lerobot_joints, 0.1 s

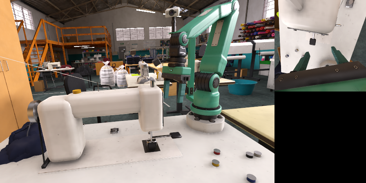R joints -26 -26 144 54 4, 199 98 947, 13 7 -99, 38 -92 -1, 72. Camera 390 651 1121, -9 -97 -24, -99 11 -6
{"j1.pos": -26.1, "j2.pos": -26.4, "j3.pos": 144.2, "j4.pos": 53.7, "j5.pos": 3.6, "grip.pos": 65}

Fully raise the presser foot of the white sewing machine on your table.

{"j1.pos": -34.1, "j2.pos": -13.2, "j3.pos": 146.2, "j4.pos": 44.9, "j5.pos": 25.9, "grip.pos": 65}
